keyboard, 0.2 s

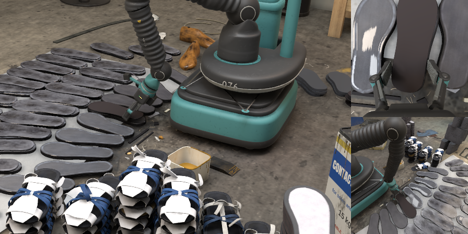R -112 1005 2037, -47 86 18, 35 0 94, 77. Camera 1044, 3 44 90, 100 -6 0

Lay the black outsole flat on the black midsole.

> f3 x9
